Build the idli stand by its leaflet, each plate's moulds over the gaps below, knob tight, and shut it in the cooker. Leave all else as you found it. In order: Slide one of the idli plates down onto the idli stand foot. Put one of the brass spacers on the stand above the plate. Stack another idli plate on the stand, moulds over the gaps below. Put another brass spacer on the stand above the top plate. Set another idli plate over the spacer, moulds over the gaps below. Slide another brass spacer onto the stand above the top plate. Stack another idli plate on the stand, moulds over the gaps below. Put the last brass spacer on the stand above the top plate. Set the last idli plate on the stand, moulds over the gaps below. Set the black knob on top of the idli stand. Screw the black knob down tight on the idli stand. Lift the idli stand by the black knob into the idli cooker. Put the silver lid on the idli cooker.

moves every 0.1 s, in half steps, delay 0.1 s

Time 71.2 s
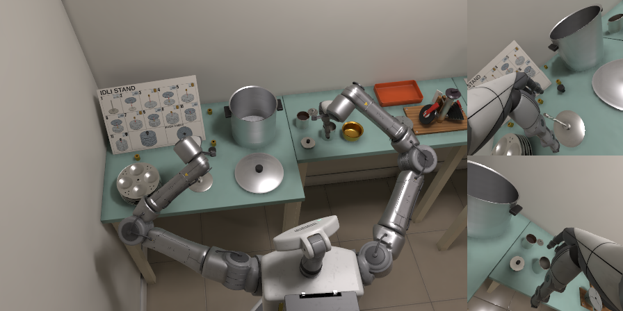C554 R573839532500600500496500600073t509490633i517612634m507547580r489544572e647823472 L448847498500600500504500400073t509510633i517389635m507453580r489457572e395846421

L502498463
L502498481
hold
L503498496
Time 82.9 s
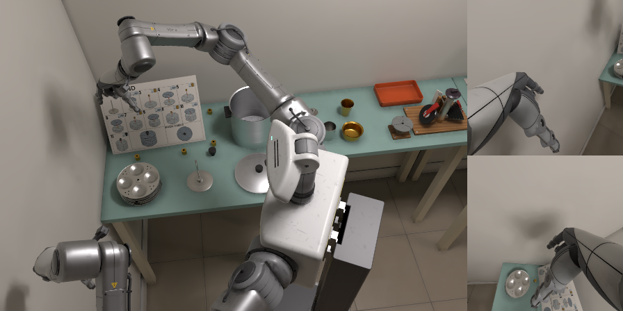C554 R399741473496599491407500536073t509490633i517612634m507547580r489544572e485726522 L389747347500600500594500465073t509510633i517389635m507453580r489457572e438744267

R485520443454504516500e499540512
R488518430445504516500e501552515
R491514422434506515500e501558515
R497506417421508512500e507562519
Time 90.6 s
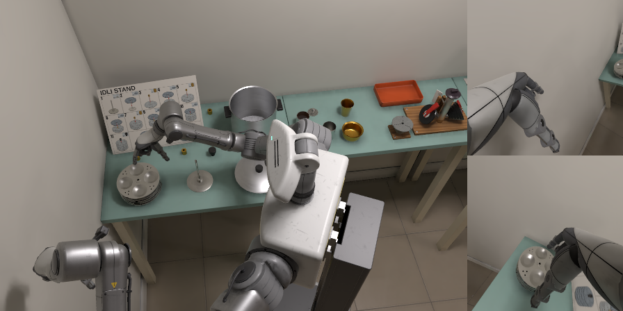C554 R404837492500599483400500495072t509491633i516612634m507547580r489544572e505829499 L389748348500600500594500465072t509510633i517390635m507453580r489457572e437744267

R467536541t501507500 L502542550503494501500i500504500
R451550555t500502501i500497501 L500558569503492501500t501496500
R443560566t500505501i500494501m500500499r500500499 L501568580503490501500t500497500i500499499
R440562569t500502500i499500500m500500499r500499500 L501572584504490498500
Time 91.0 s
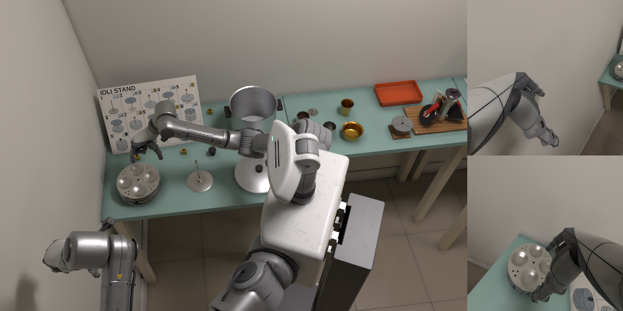C554 R394846502501598482400500495063t510496634i516603636m507547580r489544571e500825501 L388759360500600502595501470061t510503634i516399637m507453580r489457572e429751274

R444562568t500504500i500497500 L504574585504490500500i500495498
R448556561501500502500t499509501i500492501m500500497r500500497 L506574584504490500500t500497500i500496499m500500499r500500499e453542563
R461542548t500516501i501483501m500500496 L505572582503492501500t500501500i500492498m500499500e458534563
R476526532t500514501r500500497 L503572583504492500500t500500499i500496498m500499500e459540571
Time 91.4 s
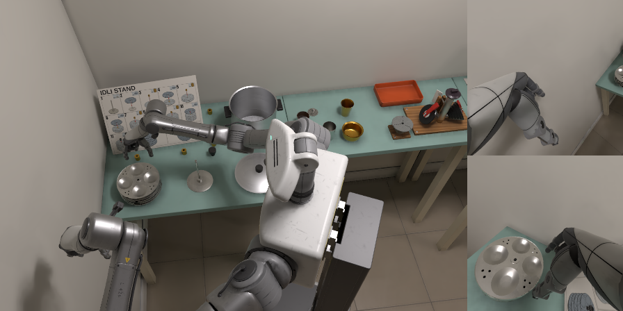C554 R384857513502598482400501494052t511504635i516597637m507547578r489543570e493820501 L388772375500600504597500476059t510501634i516398637m507453580r489457571e422758284

R490514516t499492499i500509499m500500503r500500503 L503574583504490500500m500500501e461554575
Rt498486498i499516498r500500503 L503574583504490500500i500499499
L502574581503490501500m500501500r500500501
Ri500505499 L503574583504490500500
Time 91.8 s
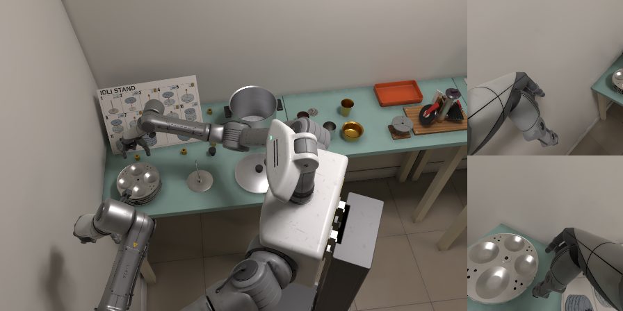C554 R382860516501598483400500495057t510501635i516601636m507547580r489543571e489817501 L388788392501600506598500483060t510501633i516399637m507453581r489457571e414767299

L502574581505490502500t500499500i500493498
L502574581505490502500t500492502i500499500m500500498r500499499
L502574581503490501500t500500501i500492498m500499500r500499500
L502574581503490501500i500496498
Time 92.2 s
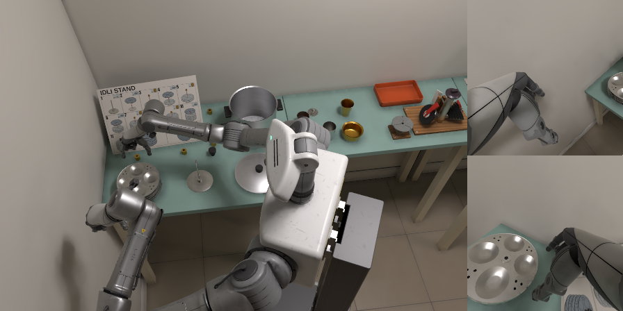C554 R382860516501598483400500495061t510498634i516604635m507547580r489543571e490817501 L388805412500600509600501491057t511497635i516397637m507453579r489456571e410782320

L500574582504490500500i500498498m500500501e501544580
L500574582504490500500t500502499i500500499e506542575
L500574582505490502500r500501500e510542575
L501574580505490502500e515540580
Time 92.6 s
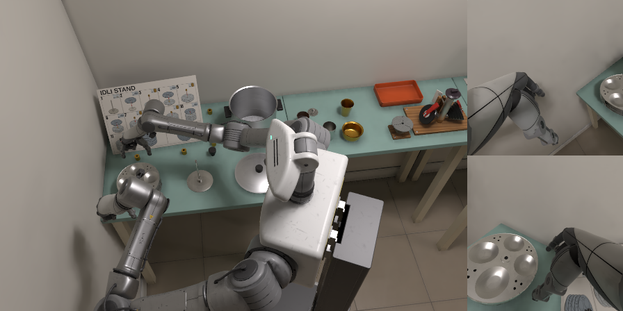C554 R382860517501598483400500495061t510498634i516604635m507547580r489543571e490817501 L387821429499599511600501498060t510501634i517399637m507453580r489456572e411790336

L501574580504490500500t500499500i500493498
L499574580504490500500t500492501i500499500m500500499r500500498
L499574580505490502500t500485501i500507501m500500496r500500497
L499574580505490502500t500483501i500512502r500500497
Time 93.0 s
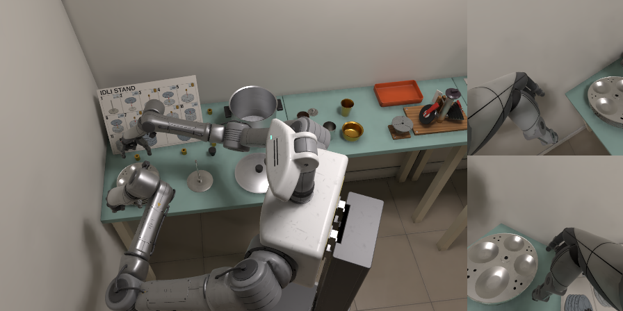C554 R382860517501598483400500495061t510498634i516604635m507547580r489543571e490817501 L387834444499599512600501504056t511497634i517398637m507453580r489457571e414796348

L499574580504490500500t499488500i500512501m500500497r500500497e532524583
L499574579504490500500t498513499i500492497m500500503r500500503e533518584
L498570577507490501500r500500503e537516584
L499564570507490501500
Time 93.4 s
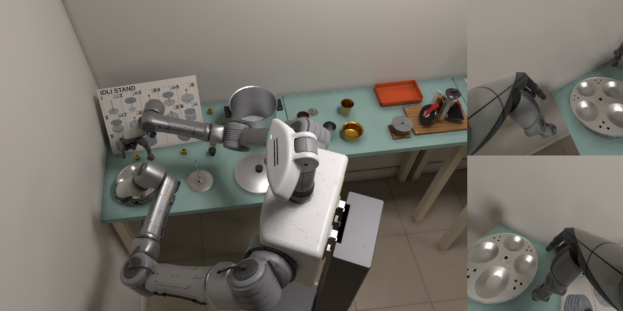C554 R382860517501598483400500495061t510498634i516604635m507547580r489543571e490817501 L387852464498599515599500512054t511496635i517400636m507453579r489457571e422802369

L499548552504492500500
L499530530503494501500
L497514513
hold
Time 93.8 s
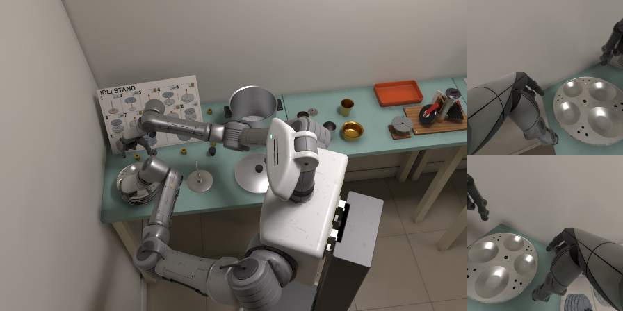C554 R382860517501598483400500495061t510498634i516604635m507547580r489543571e490817501 L387859472497599516599500516061t510501634i517397635m507453580r489457571e428804379

L498500496
hold
hold
hold
hold
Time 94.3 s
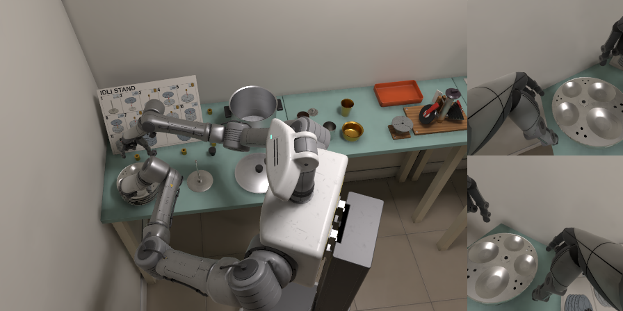C554 R382860517501598483400500495061t510498634i516604635m507547580r489543571e490817501 L387860472497599517599501516061t510501634i517397635m507453580r489457571e428804379

hold
R501496493 L501496493
hold
hold
hold
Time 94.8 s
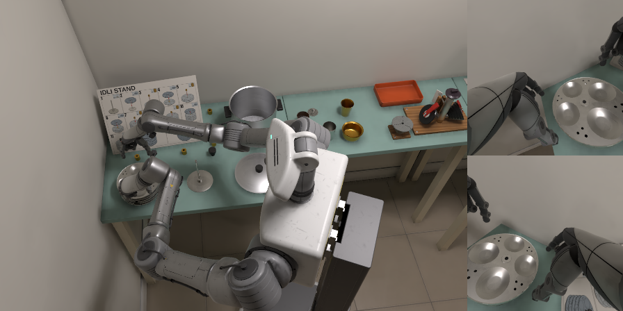C554 R382859516501598483400500495061t510498634i516604635m507547580r489543571e490817501 L387859472497599517599501516061t510501634i517397635m507453580r489457571e428804379

R500508496 L499510498
R498520492 L497522499
R497536490 L496536500
R499544489 L497544499
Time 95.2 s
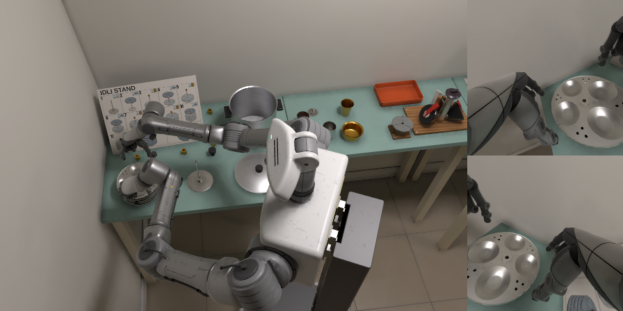C554 R381864515501598483400500495061t510498634i516604635m507547580r489543571e489818500 L386864472497599517599501516061t510501634i517397635m507453580r489457571e429806380

R501544488 L498544501
R503536487 L499536503e515504517
R503522487 L501522506
R504512485 L502510508
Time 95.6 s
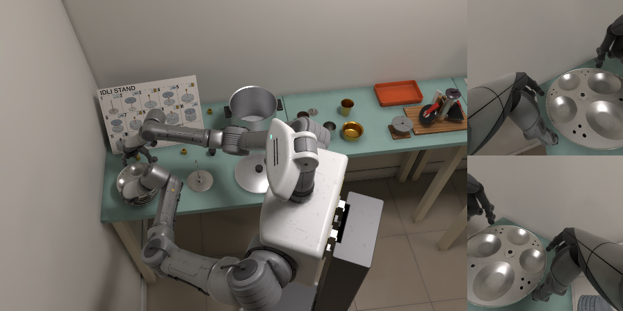C554 R381872514501598482400500495061t510498634i516604635m507547580r489543571e489819497 L385872473497599517599501516061t510501634i517397635m507453580r489457571e432807382

R504502485 L502502508
R504498485 L500498509
R502492486 L502494508
R502486486t500501500 L501486506
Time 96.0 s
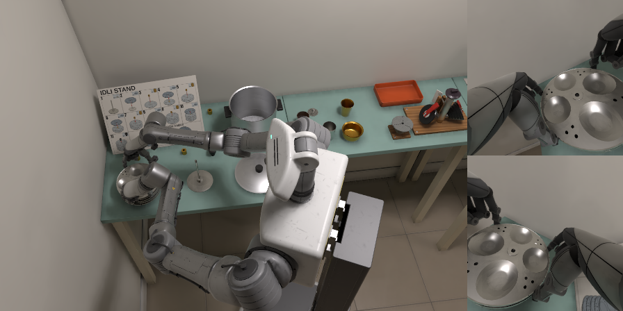C554 R381872512501599483400500495063t510497634i515605635m507547580r489543571e489820496 L385873475497599517599501516062t510502634i516396635m507453580r489457571e433807384

R503476487 L502474504
R502466490i502497501 L504464503
R502466490t501503501i503496501 L504464503i502502501
R502472490t500504501i503495501 L504470503t500496500
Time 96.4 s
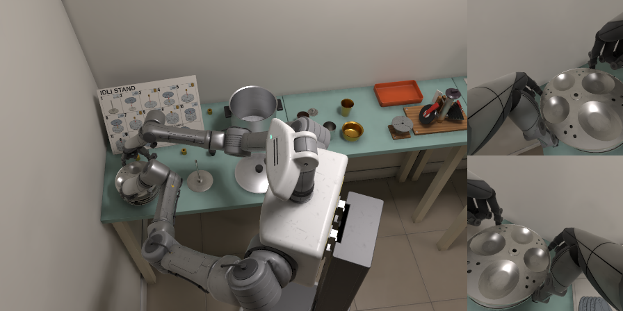C554 R381867512500599483400499495064t510496633i514606635m507547580r489543571e490820497 L385867475497599516599501516065t510504633i515394635m507453580r489457571e432805384

R502484490 L504480503t501496501i503503502
Rt501505501i504495502 Lt501495501i503505502
L501494502t501495501
R502496490i505494502 Lt500494501i502505501
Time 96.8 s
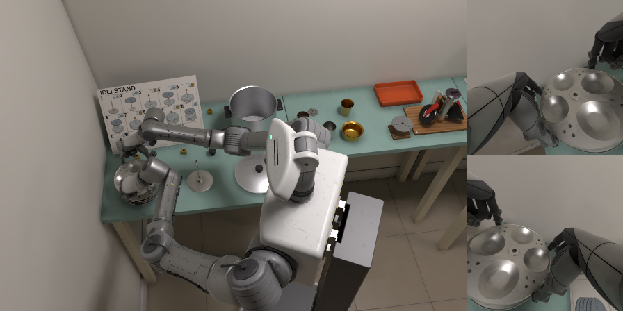C554 R381865512501599483400500495063t510497634i515606635m507547580r489543571e490820498 L385866475497599516599501516065t510504633i515393635m507453580r489457571e431805384

Ri502494501 Li502504501m500500498r500499498
Rt500503501i502495501m500500498r500500498 Lm500500497
R503496492i501495501m500500497r500500497 L503492501r500500497
R505488491498502501500m500500497 L501484502502504499500
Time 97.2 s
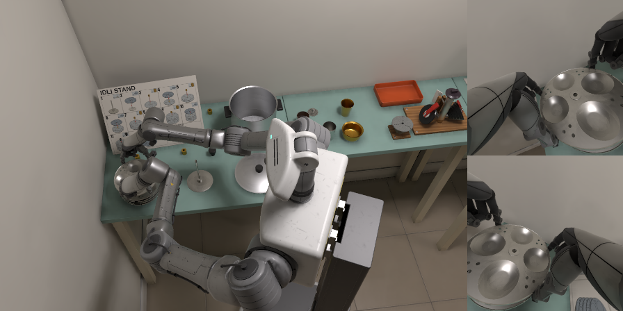C554 R381865512500599483400500495063t510497634i514606635m507547579r489543570e490820498 L385865475497599516599501516065t510504633i514393635m507453578r489456569e431805384

R509474491498506501500 L500472500502506499500
R513454491500512500500 L498452501502512499500e477476489
R518436491500516500500 L498432501503516501500e470468484
R525420488500520500500 L499418498501522502500e464462477
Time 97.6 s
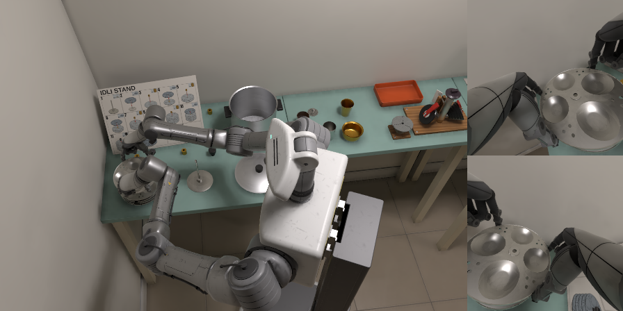C554 R383857512499599483400499503064t510496634i514605635m507547577r489543568e493822499 L384858475498599517600500509065t510504634i514393635m507453577r489457568e427801380

R537418484497524499500 L507416496500526500500e465464475
R553428481497526499500 L521426492502526499500e468472471
R568448475498526501500 L538444490502526499500
R585468469500524500500 L556464486502526499500
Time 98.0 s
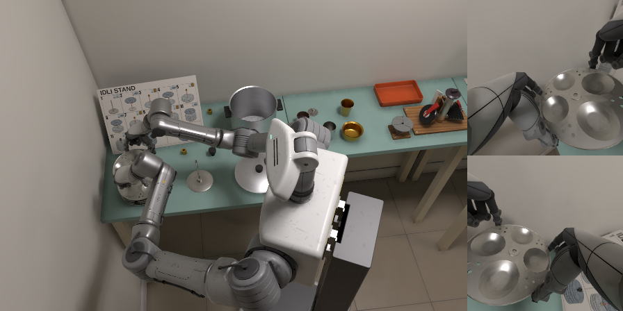C554 R391844510496598483402499519063t510496634i514605635m507547577r489543568e498825499 L386845474500598517600501494065t510503634i515393635m507453577r489457568e421797375

R597484466499524498500 L568482484499526498500
R600496464499522498500 L574494484499524498500
R593502468499518498500 L574500484501520497500e497510475
R577506471499512498500 L564504486502514499500
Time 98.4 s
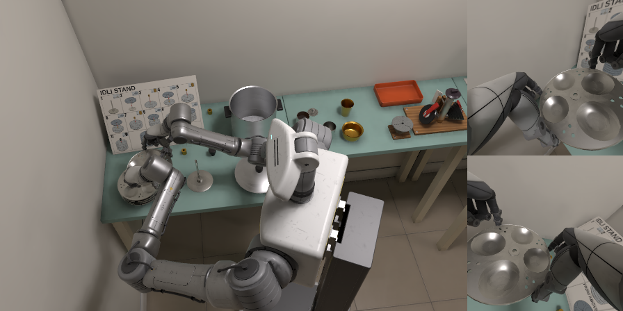C554 R412842504493599484407499536064t510496634i513605635m507547577r489543568e515837494 L401842470504599517597501475065t510504634i515393635m507453577r489457568e419799366

R557506476497508499500 L553506490502510499500
R538506481 L537506493
R522504485 L525502497
R510502488
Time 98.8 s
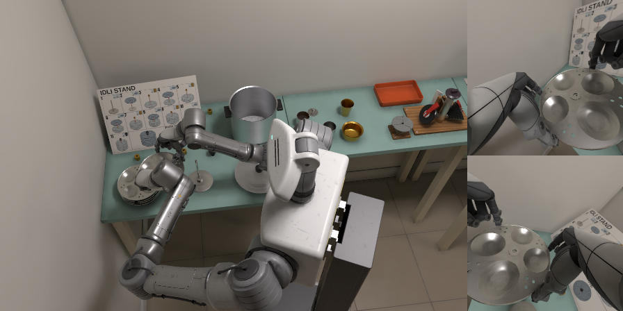C554 R421843502492598484408499540064t510496634i513605635m507547577r489543568e523840492 L408844468504598517596501471065t510504634i514393635m507453577r489457568e419801363

L509498500
hold
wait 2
R510496497 L514496506
R521496503 L526496512
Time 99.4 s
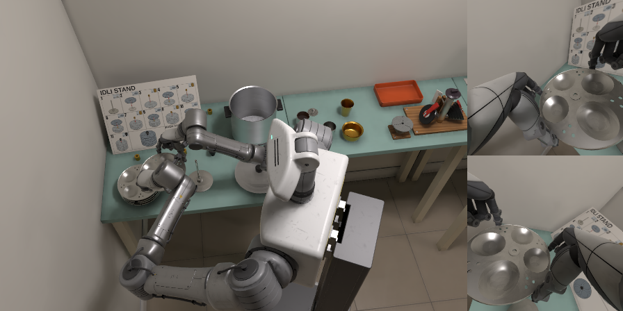C554 R422844502493598484408500540064t510496634i513605635m507547577r489543568e523841492 L409844468504598517596501471065t510504634i514393635m507453577r489457568e419801364

R540498514 L545496523
R555498522 L562496532
R573498531 L578496540500500500500t500495500m500500499r500499500e525506555
R581500534 L586498544e530506561
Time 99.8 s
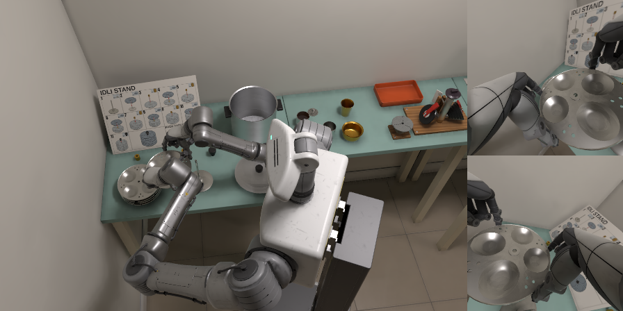C554 R430844506492598484408499540064t510496634i513605635m507547577r489543568e533841494 L418844472505598517596501471065t510504634i514393635m507453577r489457568e423803371

R579502535 L584500544e534508559
R570502530 L577500538e535510554
R555502522 L562500530t499496501e528506544
R543502515 L547500524
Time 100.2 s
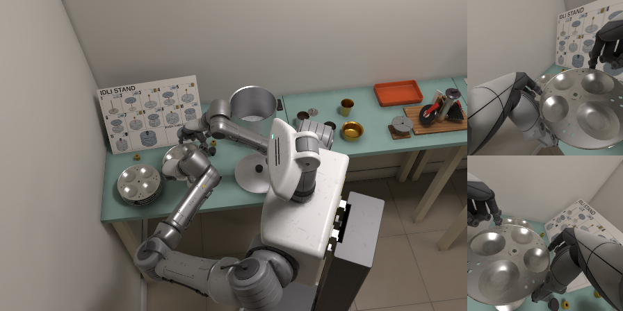C554 R446844514492598484408499540064t510496634i513605635m507547577r489543568e547841496 L433845480504599516596501471064t510503633i514393635m507453576r489456568e429805381

R528502506 L532500515
R516500501 L521498510t499495501
R507498496 L512498505t499495500
Lt499495500
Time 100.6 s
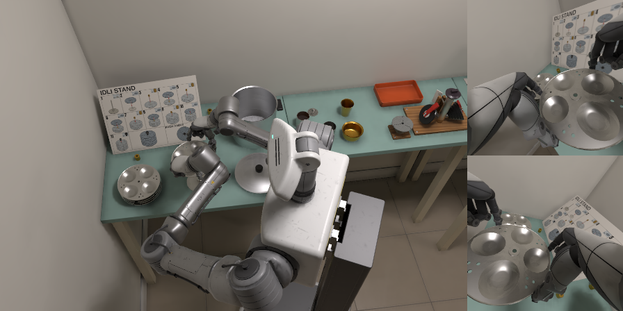C554 R451845517493598484408500540064t510496634i513605635m507547577r489543568e551841496 L438845483504599516596501471065t510504633i514393635m507453576r489456568e431806384

Lt499495500
Lt499495501
R501498493 L505496502t499495501
Lt499495501
Lt499495501
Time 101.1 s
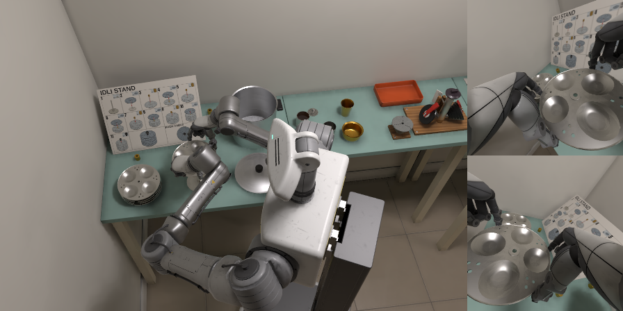C554 R451845517493598484408500540064t510496634i513605635m507547577r489543568e551841496 L439845483504599516596500471065t510504633i514393635m507453576r489456568e432806384

R500500491 L504498500t499495501
R500502491 L506502499t499495501
R503506492 L507506501t499494500
R504508494 L508508503t499495500
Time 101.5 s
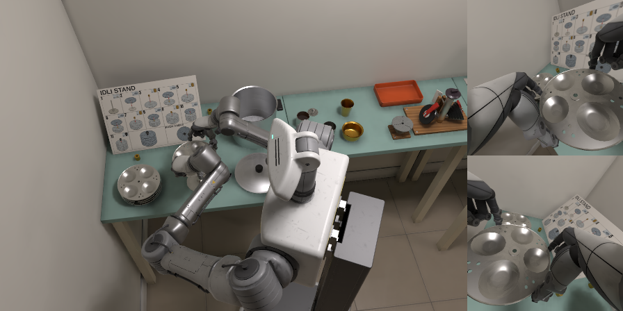C554 R451846517493598484408500540064t510496634i513605635m507547577r489543568e552841496 L439846483504599516596500471065t510504634i514393635m507453576r489456568e432806384

R504510494 L508508503t499495500
R503510492 L507508501t499495501
R500510491 L504508500t499495501
R498508492 L504506500t499495501
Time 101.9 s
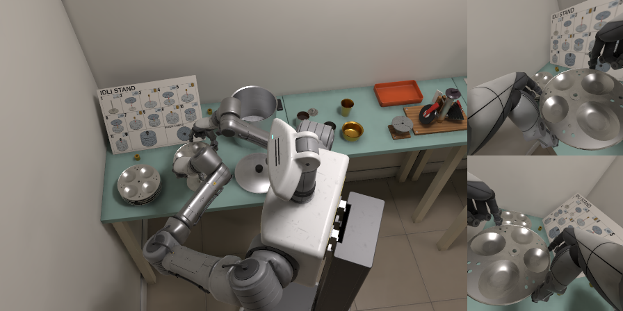C554 R452848517493598484408500540064t510496634i513605635m507547577r489543568e553841495 L439848483504599516596500471065t510504633i514393635m507453576r489456568e433807384

R498504492 L504504500t499494501
R501502493 Lt499494501
Lt499495500
R499502494 Lt499495500
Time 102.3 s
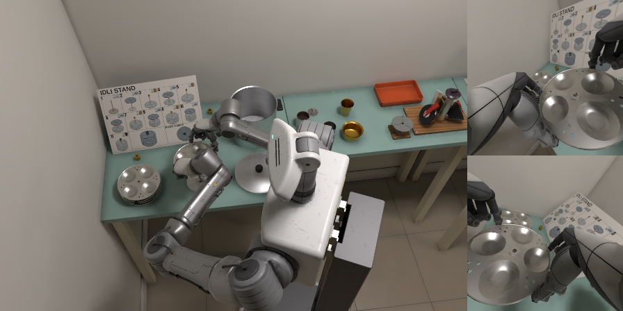C554 R452849517492598484408499540064t510496634i513605635m507547577r489543568e553842494 L439849483504599517596501471065t510504633i514393635m507453576r489456568e433808383

Lt499495500
Lt499495501
Lt499496501
R499498494 Lt499495501
R499496494 L505496502t499495501
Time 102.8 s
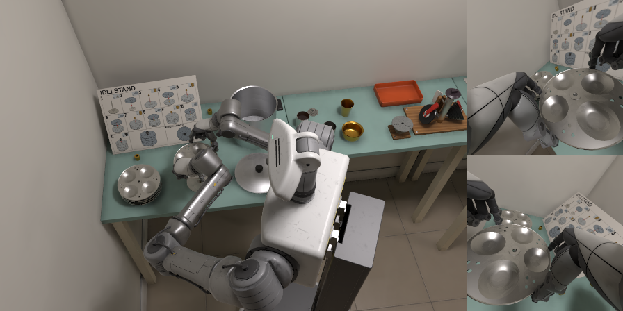C554 R452849517492598484408499540064t510496634i513605635m507547577r489543568e553842494 L439849483504599517596501471065t510504633i514393635m507453576r489456568e433808383

R499492494 L505490502t499495500
R501490493 L504488500t499495500
R500488491 L504488500t499495500
R500490491 L504490500t499495501
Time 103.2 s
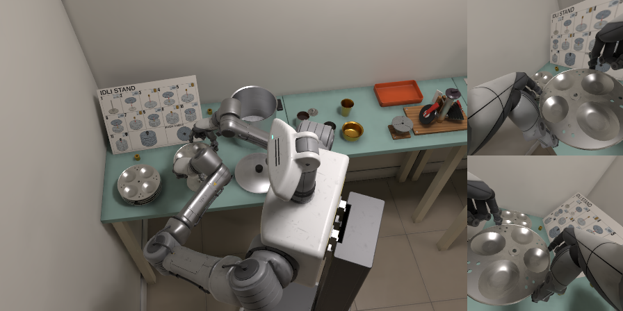C554 R452848517493598484408500540064t510496634i513605635m507547577r489543568e553842495 L440849483505599517596500471065t510504633i514393635m507453576r489456568e433807384

Lt499496501
Lt499495501
R499496494 Lt499495501
Lt499495500
Lt499495500
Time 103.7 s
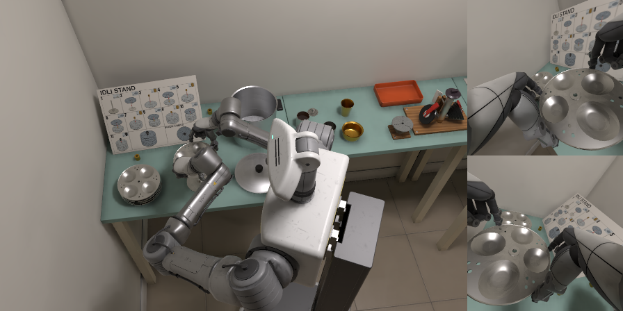C554 R452847517493598484408500540064t510496634i513605635m507547577r489543568e553841495 L440848483505599516596500471065t510504633i514393635m507453576r489456568e433807384

R498498492 L503496501t499495500
R496500493 L501496502t499495501
R496502493 L499500503t499496501
R497504495 L502502504t499495501
R497506495 L504504503t499494501
